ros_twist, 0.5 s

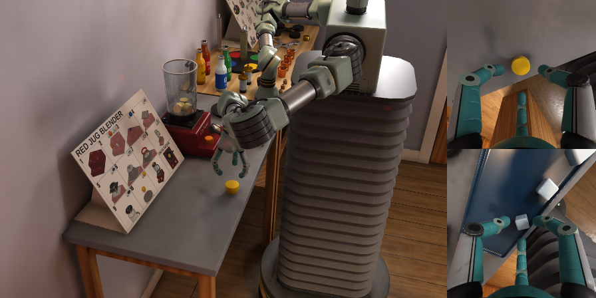R 307 -149 44, 0 1 -100, -100 2 0, 46, tips 0 -31 147, 27 15 147, -27 16 147. L 348 273 90, 0 0 -100, 0 -100 0, 64, tips 0 40 146, 35 -20 147, -34 -20 146. Base. Camera 57 1598 1084, 19 -81 -56, -97 -23 0

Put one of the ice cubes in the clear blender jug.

right_twist: {linear: {x: 0.000, y: 0.001, z: -0.020}, angular: {x: 0.00, y: 0.00, z: 0.00}}
right_gripper: {position: 0.044}
right_thumb: {thumb_x: 0.000, thumb_y: 0.004, thumb_z: 0.000}
right_index: {index_x: -0.004, index_y: -0.002, index_z: 0.000}
right_middle: {middle_x: 0.004, middle_y: -0.003, middle_z: 0.000}
left_twist: {linear: {x: 0.000, y: 0.000, z: 0.000}, angular: {x: 0.00, y: 0.00, z: 0.00}}
left_gripper: {position: 0.064}
left_thumb: {thumb_x: 0.000, thumb_y: 0.000, thumb_z: 0.000}
left_index: {index_x: 0.000, index_y: 0.000, index_z: 0.000}
left_middle: {middle_x: 0.000, middle_y: 0.000, middle_z: 0.000}
cmd_vel: {linear: {x: 0.000, y: 0.000}, angular: {z: 0.000}}
